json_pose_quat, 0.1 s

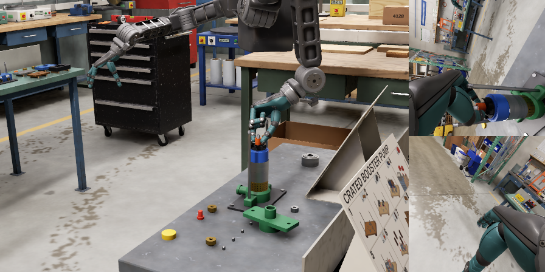R 612 -174 208, 0 0 -100, 100 0 0, 96, tips 15 -12 123, 21 106 124, 4 106 125, -13 107 122. L 84 554 191, 35 50 -79, -82 57 -1, 7, tips 16 -30 124, 16 -59 126, 7 -45 62, -10 -43 55. Base. Camera 277 2028 663, -3 -95 -30, -100 4 -2
{"right": {"position": [0.612, -0.174, 0.208], "rotation": [0.000, -0.707, -0.707, 0.000], "gripper": 0.096, "thumb": [0.015, -0.012, 0.123], "index": [0.021, 0.106, 0.124], "middle": [0.004, 0.106, 0.125], "ring": [-0.013, 0.107, 0.122]}, "left": {"position": [0.084, 0.554, 0.191], "rotation": [0.288, -0.443, 0.837, 0.144], "gripper": 0.007, "thumb": [0.016, -0.030, 0.124], "index": [0.016, -0.059, 0.126], "middle": [0.007, -0.045, 0.062], "ring": [-0.010, -0.043, 0.055]}, "base": [0.000, 0.000, 0.000]}

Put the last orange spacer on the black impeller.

{"left": {"position": [0.080, 0.550, 0.199], "rotation": [0.289, -0.441, 0.837, 0.148], "gripper": 0.013, "thumb": [0.016, -0.025, 0.124], "index": [0.016, -0.063, 0.126], "ring": [-0.010, -0.042, 0.056]}}
